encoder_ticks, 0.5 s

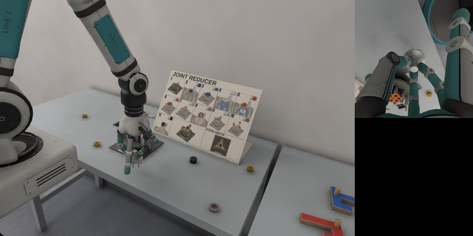R joints 19 12 139 0 29 -117, 381 -112 83, 0 0 -100, -13 99 0, 12, tips 0 -14 145, 99 -32 141, 9 12 146, -8 12 146, -98 -32 141. Torso joints 664. Base. Camera -175 -571 565, 79 43 -43, 50 -86 5
2269,2180,3635,2049,2375,716,12,0,-14,145,99,-32,141,9,12,146,-8,12,146,-98,-32,141,664,0,0,2048

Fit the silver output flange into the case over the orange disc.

2268,2166,3632,2049,2394,717,0,0,-1,139,100,-33,140,1,2,139,-1,2,139,-100,-33,140,664,0,0,2048
